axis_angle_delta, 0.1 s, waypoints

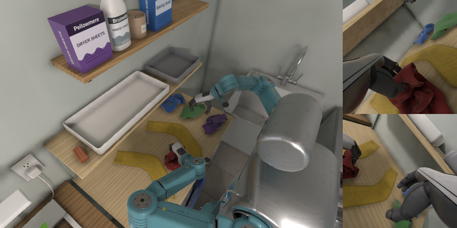R 455 -209 1063, 0 0 -100, 93 36 0, 60, tips 15 9 124, 21 85 126, 4 85 125. L 455 10 929, 35 -13 -93, -87 33 -38, 5, tips 17 -40 123, 27 -58 125, 5 -61 125. Base. Camera 205 432 1787, 37 -55 -75, -81 -58 3

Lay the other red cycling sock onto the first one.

right position: 0.0 0.0 0.0; rotation: -0.32 -0.61 -0.73 0.5; gripper: 6.0; thumb: 0.0 0.0 0.0; index: 0.0 0.0 0.0; middle: 0.0 0.0 0.0
left position: -3.0 1.0 -1.3; rotation: 0.47 0.79 0.40 0.6; gripper: 0.0; thumb: 0.2 -2.9 -1.4; index: -0.7 1.9 -0.9; middle: 0.0 1.2 -0.6
base: 0.0 0.0 0.0
